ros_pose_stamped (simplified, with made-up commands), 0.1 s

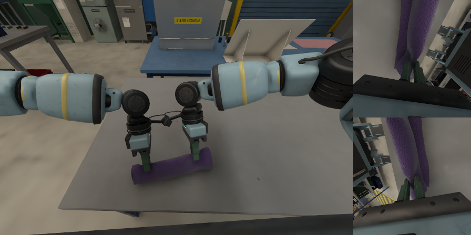R 393 -77 70, -52 -9 -85, 84 12 -53, 12. L 367 83 67, -51 -7 -86, -85 -12 52, 9. Base. Head -3 48. Camera 204 -4 476, 67 -3 -74, -5 -100 0
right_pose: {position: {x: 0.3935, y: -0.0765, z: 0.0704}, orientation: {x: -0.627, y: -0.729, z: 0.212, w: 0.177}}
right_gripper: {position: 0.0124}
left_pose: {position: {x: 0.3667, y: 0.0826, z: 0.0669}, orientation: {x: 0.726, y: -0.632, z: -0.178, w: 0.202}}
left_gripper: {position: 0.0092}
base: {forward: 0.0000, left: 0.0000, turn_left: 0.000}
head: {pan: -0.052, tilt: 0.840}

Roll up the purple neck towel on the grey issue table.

right_pose: {position: {x: 0.3940, y: -0.0765, z: 0.0661}, orientation: {x: -0.621, y: -0.723, z: 0.231, w: 0.194}}
right_gripper: {position: 0.0077}
left_pose: {position: {x: 0.3672, y: 0.0817, z: 0.0635}, orientation: {x: 0.721, y: -0.627, z: -0.195, w: 0.221}}
left_gripper: {position: 0.0004}
base: {forward: 0.0001, left: 0.0000, turn_left: 0.000}
